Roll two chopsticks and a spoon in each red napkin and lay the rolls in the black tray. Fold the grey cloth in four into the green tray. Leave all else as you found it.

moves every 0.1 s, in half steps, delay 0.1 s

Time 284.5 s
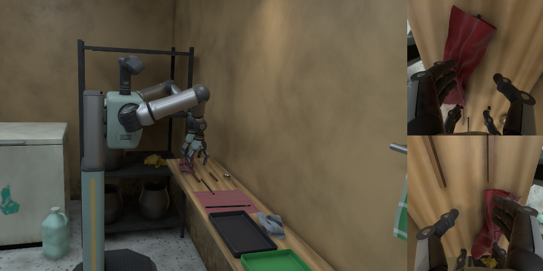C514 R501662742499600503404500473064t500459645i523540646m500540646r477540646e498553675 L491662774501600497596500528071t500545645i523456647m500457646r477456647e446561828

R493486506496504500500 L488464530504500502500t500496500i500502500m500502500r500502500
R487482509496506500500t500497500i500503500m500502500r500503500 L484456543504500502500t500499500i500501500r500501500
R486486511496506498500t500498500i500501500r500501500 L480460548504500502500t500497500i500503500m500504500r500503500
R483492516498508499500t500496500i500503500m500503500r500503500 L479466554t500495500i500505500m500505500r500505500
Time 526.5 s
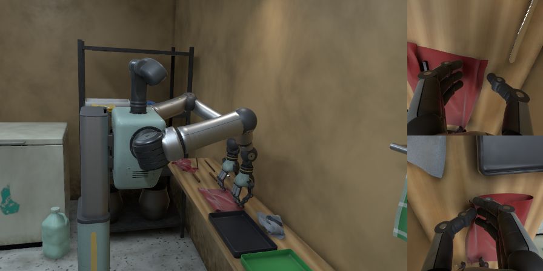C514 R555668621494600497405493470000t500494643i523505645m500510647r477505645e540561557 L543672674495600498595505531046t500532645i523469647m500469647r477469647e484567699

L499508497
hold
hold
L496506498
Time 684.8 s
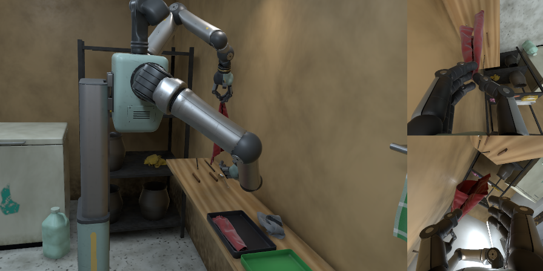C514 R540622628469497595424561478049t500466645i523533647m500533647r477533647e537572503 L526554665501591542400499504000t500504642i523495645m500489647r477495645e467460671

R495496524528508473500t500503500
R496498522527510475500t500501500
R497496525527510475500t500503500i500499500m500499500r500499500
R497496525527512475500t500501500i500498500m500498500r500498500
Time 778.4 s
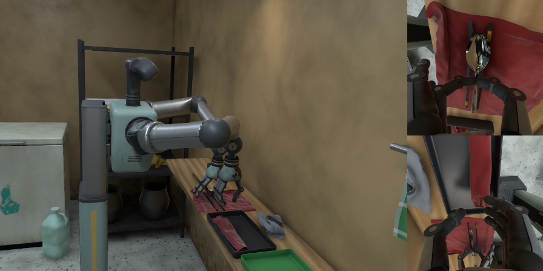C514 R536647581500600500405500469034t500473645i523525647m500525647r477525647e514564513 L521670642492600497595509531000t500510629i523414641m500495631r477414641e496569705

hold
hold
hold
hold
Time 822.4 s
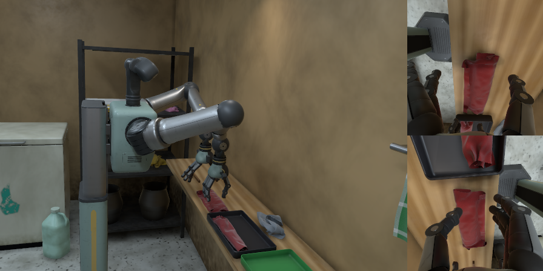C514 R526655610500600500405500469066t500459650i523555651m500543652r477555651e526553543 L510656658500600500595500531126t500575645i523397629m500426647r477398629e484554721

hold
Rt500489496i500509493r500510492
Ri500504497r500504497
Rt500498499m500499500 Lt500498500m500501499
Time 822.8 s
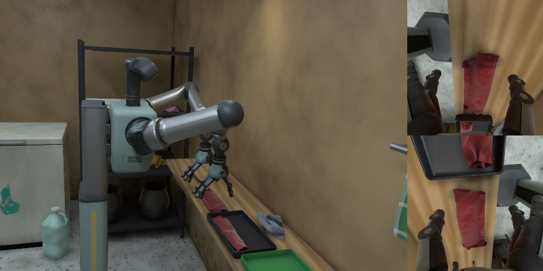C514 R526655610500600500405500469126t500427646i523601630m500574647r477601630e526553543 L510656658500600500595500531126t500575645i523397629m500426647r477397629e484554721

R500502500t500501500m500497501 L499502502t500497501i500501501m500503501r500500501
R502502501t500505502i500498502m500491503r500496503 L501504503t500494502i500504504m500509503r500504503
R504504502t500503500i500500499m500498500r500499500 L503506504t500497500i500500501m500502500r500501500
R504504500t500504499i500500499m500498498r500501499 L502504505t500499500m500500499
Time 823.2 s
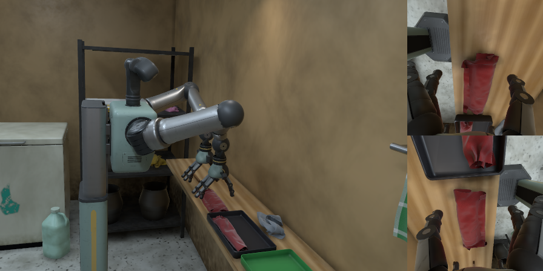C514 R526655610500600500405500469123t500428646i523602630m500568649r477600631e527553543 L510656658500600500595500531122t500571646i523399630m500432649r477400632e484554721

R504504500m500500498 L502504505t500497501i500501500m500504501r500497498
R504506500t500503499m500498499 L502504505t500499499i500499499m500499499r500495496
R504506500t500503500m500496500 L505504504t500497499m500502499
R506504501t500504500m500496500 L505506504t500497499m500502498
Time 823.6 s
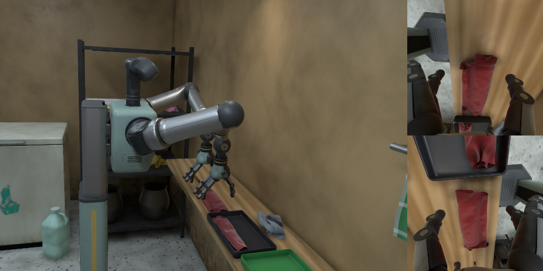C514 R527656610500600500405500469118t500432645i523598633m500567647r477603629e527554543 L511657659500600500595500531119t500569646i523401632m500433648r477400631e484555721

R506504501m500496500 L504506506t500497499
R506506501t500503500m500496500 L504506506t500497500m500504500
R506506501t500503500m500496500 L504506506t500497500m500505500
R507506499t500504500m500496500 L504506506t500495500m500505500
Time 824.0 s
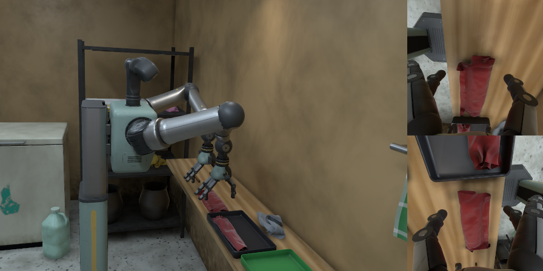C514 R529657610500600500405500469108t500436645i523598633m500562647r477603629e527554543 L513658661500600500595500531112t500566645i523399631m500436647r477398630e484555722

R507506499t500507500m500496500 L504506506t500497500m500505500
R506506501t500504500m500496500 L504506506t500496500m500505500
R506508501t500506500m500496500 L504508506t500494500m500505500
R506508501t500507500m500495500 L504508506t500496500m500505500
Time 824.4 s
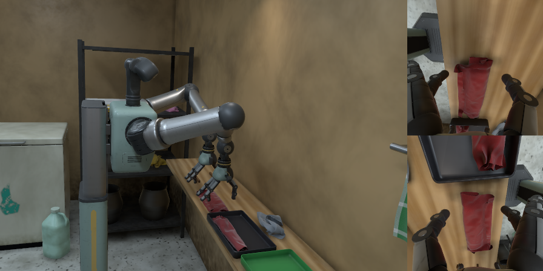C514 R531658610500600500405500469098t500441645i523598633m500557647r477603629e527555543 L514659662500600500595500531102t500562645i523399631m500442647r477398630e484556722

R504508500t500508500 L504508506t500494500m500505500
R504508500t500508500m500495500 L505506504t500497500m500505500
R504508500t500507500m500496500 L503508504t500494500m500505500
R504506500t500507500m500495500 L503508504t500497500m500505500e501498498
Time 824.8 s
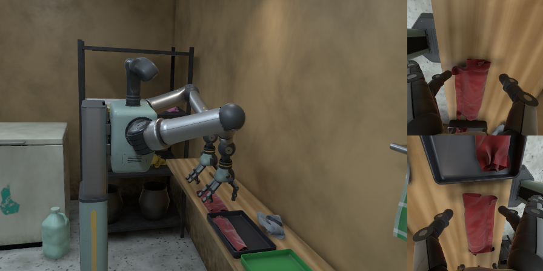C514 R533660610500600500405500469086t500449645i523598633m500552647r477603629e528556543 L515660663500600500595500531090t500556645i523399631m500448647r477398630e484557723

R502508501t500506500m500496500 L501508503t500494500m500505500e501496498
R502510501t500506500m500495500 L501508503t500496500m500505500
R500510500t500499500m500495500 L501512503
R500512500t500500499m500495500 L499514502t500497500m500503500
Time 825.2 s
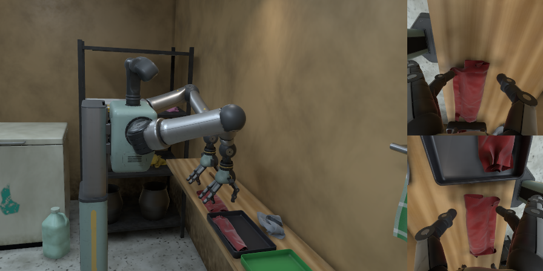C514 R534661610500600500405500469072t500456645i523598633m500546647r477603629e529557544 L516662664500600500595500531079t500551645i523399631m500455647r477398630e485558722

R500516500m500495500 L499514502t500497500
R500516500t500502500m500495500 L499516502t500497500m500503500
R500516500t500505500m500495500 L500518500t500496500
R500518500m500495500 L500518500t500496500m500503500
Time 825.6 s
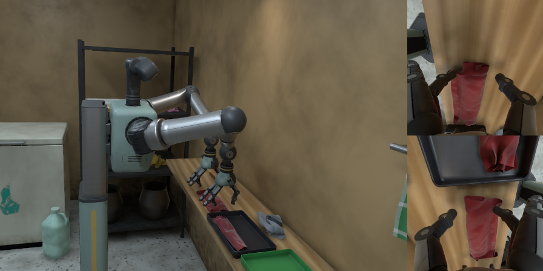C514 R534664610500600500405500469068t500455645i523598633m500541647r477603629e529559545 L516665664500600500595500531074t500549645i523399631m500457647r477398630e485559722

R500516500t500505500 L499516502t500496500
R500512500t500501500m500499500 L497512501
R498506499t500504500i500504497m500494499r500499501 L498508499t500496500
Rt500501500i500505496m500499500r500500501 Lt500497500i500499499m500506500r500500499
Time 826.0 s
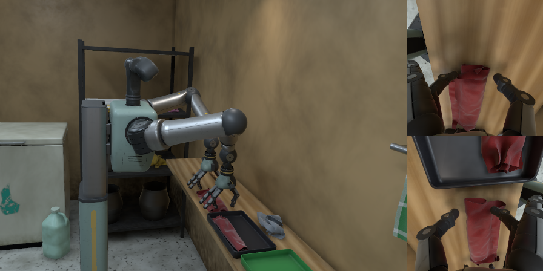C514 R535667610500600500405500469059t500460645i523598633m500537647r477603629e530561545 L516668664500600500595500531067t500544645i523399631m500459647r477398630e486561722

Rt500502500m500498500 Lt500499500i500498498m500501500r500499499
Rt500502500m500502500 Lt500499500m500502500
R497502501m500501500 Li500497497m500498500r500496496
R497506501t500501500r500501499 L497504501r500497497
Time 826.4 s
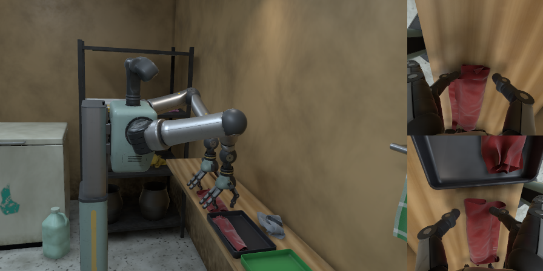C514 R535667610500600500405500469055t500462645i523602630m500534647r477602630e530561545 L517668664500600500595500531063t500543645i523400631m500462647r477400632e486562722

R497508501 L497508501r500497497
R498512499 L498512499i500496497
R498514499 L498514499
R498514499 L498514499i500498498
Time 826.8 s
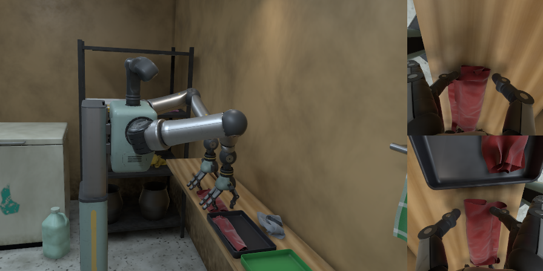C514 R535669610500600500405500469055t500462645i523602630m500535647r477601630e530562545 L517670664500600500595500531064t500542645i523399631m500461647r477400631e487562722

R499512502 L498514499
R499510502 L497510501
R498506499 L497508501
R498504499
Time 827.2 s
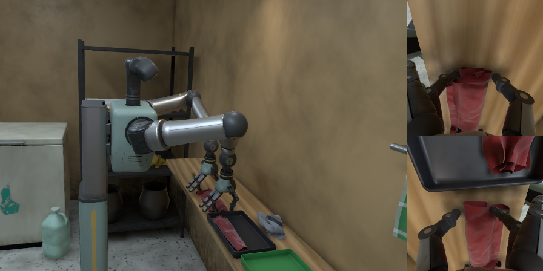C514 R535672610500600500405500469055t500462645i523602630m500535647r477601630e531564546 L517672664500600500595500531064t500542645i523397629m500461647r477400631e487564722

hold
Lm500499500
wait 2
Rt500501500i500501499m500498500 Lt500497500m500501500r500498498
Rt500505499i500499500m500493499r500500499 Li500501501m500505500
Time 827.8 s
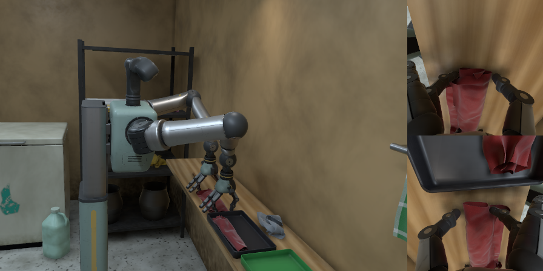C514 R535672610500600500405500469055t500462645i523602630m500535647r477601630e531564546 L517673664500600500595500531064t500542645i523397629m500460646r477400631e487564722

Rt500501500i500501499m500499500r500501499 Lt500493499i500505504m500511499r500501500
Rt500503500m500497500 Lt500490498i500506505m500517497r500504503
Rt500506499i500501499m500492499r500501499 Lt500491499i500506505m500513498r500505504
Rt500501500i500503497m500499500r500503497 Lt500491499i500506505m500509499r500504503
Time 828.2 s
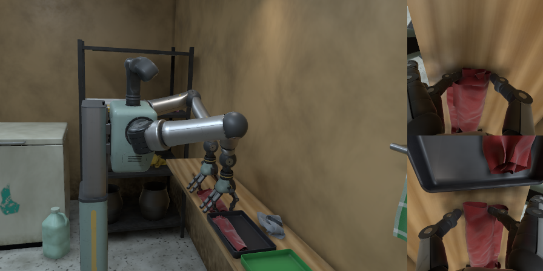C514 R535672610500600500405500469049t500465645i523600632m500532646r477600632e531564546 L517673664500600500595500531049t500536645i523401632m500470645r477404635e487564722

Rt500504499i500502498m500495499r500502498 Lt500495500i500504503m500504500r500501500
Rt500507499i500499500m500490498r500499500 Lt500499500i500499499m500497501r500496497
Rt500508499i500496503m500488498r500496503 Lt500504501i500493494m500491502r500492494
Ri500494504m500492499r500495504 Lt500506501i500492493m500489502r500491493
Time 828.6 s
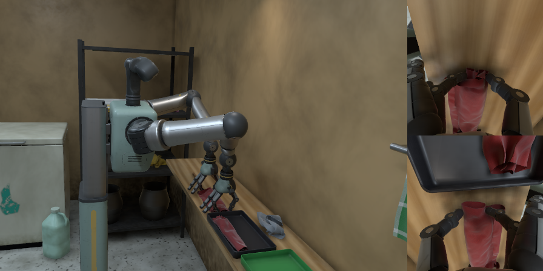C514 R535672610500600500405500469034t500471644i523597634m500523645r477596635e531564546 L516673664500600500595500531036t500530644i523405635m500476645r477409639e487564722

Rt500504500i500497502m500497500r500497502 Li500494495r500495496
Ri500501499m500500501 Lr500496497
Ri500505496m500501501r500503498 Lm500497500r500496497
Rt500501501i500507495m500502501r500506496 L498502499
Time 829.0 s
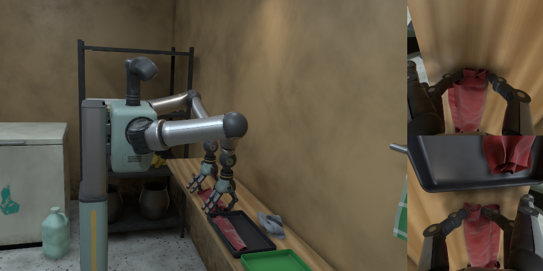C514 R535672610500600500405500469025t500476644i523589640m500518645r477589640e531564546 L517673664500600500595500531050t500535645i523397629m500467647r477403634e487564722

R497500501t500500501m500502501r500508494 Lt500498500m500503500r500496496
Rt500497501m500505501r500507494e498492504 Lt500494499i500503502m500509499r500498498
Rt500495501i500510492m500508501r500507494 Lt500491498i500506505m500514497r500501501
R497502501t500495501m500508501r500507494 Lt500490498i500506505m500515497r500504503
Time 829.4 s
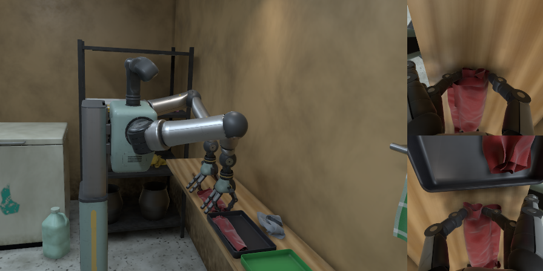C514 R535672610500600500405500469029t500475645i523594637m500522646r477595636e531563546 L516673664500600500595500531044t500532645i523399630m500471646r477402633e487565722

Rt500496500 Lt500493499i500506505m500508499r500506504
Ri500504496r500506495 Li500506505m500503500r500505504
Ri500502498 Lt500497501i500507505m500500501r500505504
Ri500502498m500501500 Lt500499501i500506504m500499501r500503502
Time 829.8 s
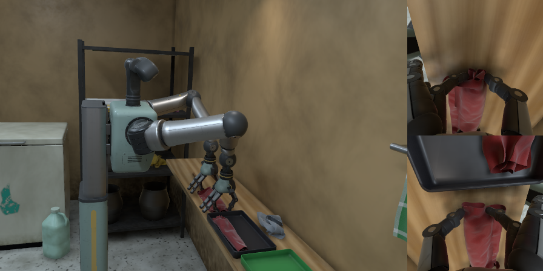C514 R535672610500600500405500469039t500470645i523601631m500528647r477600631e531563546 L517673664500600500595500531026t500525643i523406636m500481644r477407637e487565722

Rt500502500i500502498m500497500 Lt500500501i500503502m500498501r500500499
Rt500506499i500501499m500491498r500499501 Lt500503500i500495497m500495501r500492494
Rt500509498i500497502m500486496r500495504 Lt500506500i500489492m500492501r500491493
Rt500510498i500494505m500487496r500492507 Lt500506501i500490492m500492501r500491494
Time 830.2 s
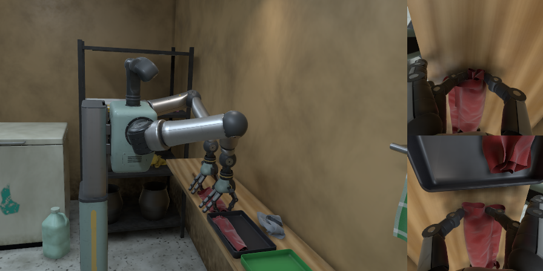C514 R535672610500600500405500469035t500472645i523600632m500525646r477602630e531563546 L517673664500600500595500531029t500525644i523409638m500479645r477410640e487565722

Rt500506499i500494505m500494499 Lr500494495
Rt500503500m500499501r500494505 Li500496496r500494494
Rt500500501i500499501m500502502r500497502 Lt500499500m500500501
Rt500497501i500504497m500505502r500502498 Lt500497499m500504499
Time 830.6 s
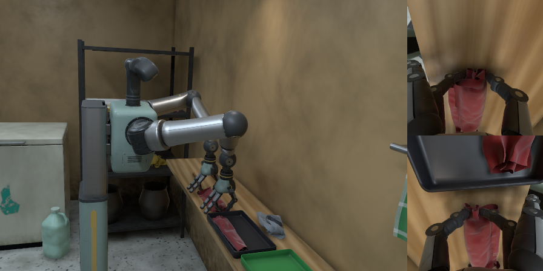C514 R535672610500600500405500469017t500480643i523593637m500514644r477595636e531563546 L517673664500600500595500531041t500530645i523401633m500472646r477401633e487565722

Rt500495501i500505496m500508502r500508493 L498502499t500493498i500499499m500510498r500499499
Rt500495501m500508501r500510492 Lt500490498i500502502m500515496r500502502
Rt500496501i500504497m500506501 Lt500493499i500505504m500509498r500505504
Ri500504497r500507494 Li500505504m500503500r500505504
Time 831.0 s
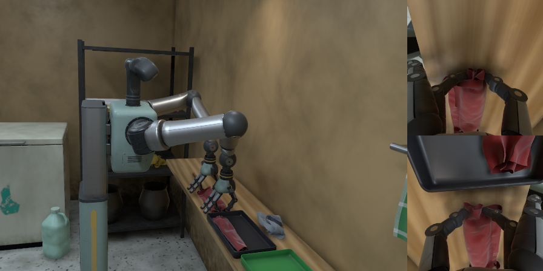C514 R535672610500600500405500469029t500476644i523596635m500522646r477597634e531563546 L517673664500600500595500531023t500524644i523404635m500483644r477404635e487565722

Rt500501500i500507494m500499500 Li500503502m500499501r500503502
Rt500505499i500504497m500493498r500501499 Lt500502501i500497498m500496502r500497497
Rt500508498i500499501m500487497r500497502 Lt500504501i500492494m500493502r500492493
Rt500509497i500494505m500486496r500494505 Lt500505502i500491492m500493502
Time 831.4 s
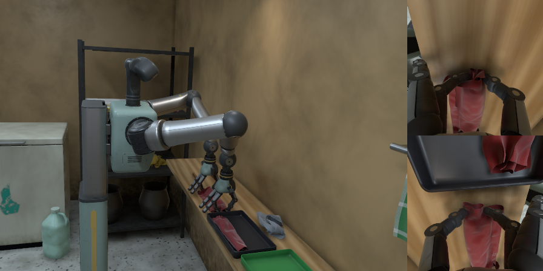C514 R535672610500600500405500469028t500476645i523601631m500522646r477601631e531563546 L517673664500600500595500531022t500522644i523408638m500482645r477408638e487565722

Rt500506498i500493505m500493498r500493506 Lt500504501i500493494m500495501r500491493
Rt500503500i500493506m500499500r500495503 Li500495496m500496501
Ri500497503m500502501r500498501 Lt500499500m500500501r500493493
Rt500498501i500503498m500505502r500505496 L496502498t500499500m500501500r500496496
